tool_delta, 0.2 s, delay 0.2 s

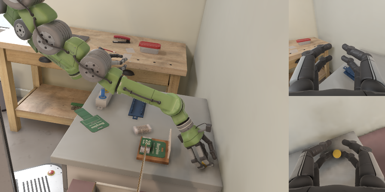R 313 652 697, 63 70 -33, -47 0 -88, 25, tips 18 -20 147, 18 21 147, -18 21 147, -18 -21 147. L -56 505 1213, 80 0 59, 59 0 -80, 25, tips 18 20 146, 18 -21 146, -18 -20 146, -18 21 147. Base. Camera 679, 6 50 87, 99 -11 0

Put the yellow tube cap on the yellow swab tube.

R499500501500500500484t500509498i500488497m500488497r500512497 L500500500500500500501t500500500i500500500m500500500r500500500 B500500500
